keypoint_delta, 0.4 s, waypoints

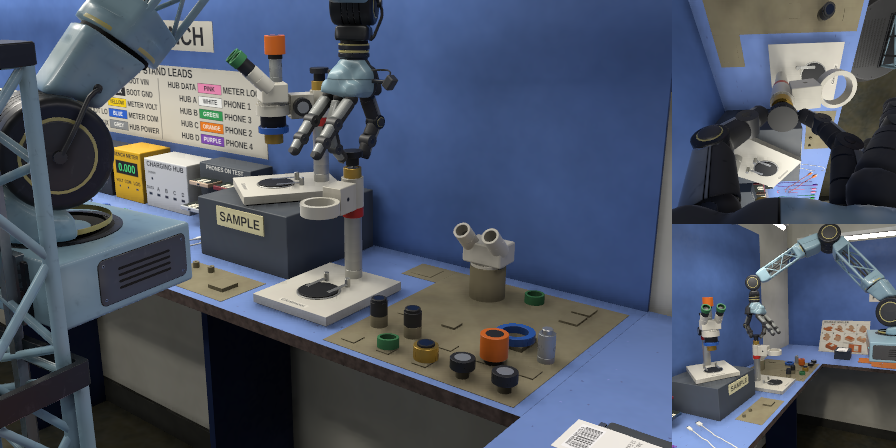R 27 314 1549, -2 100 -2, -71 -3 -70, 39, tips 0 -34 176, 30 124 157, 0 29 178, -30 124 157. Base. Camera 599, 0 29 96, 100 2 0

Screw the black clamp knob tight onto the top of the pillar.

R499501498495499473502500537t500527490i500487510m500463484r500487510 B500500500
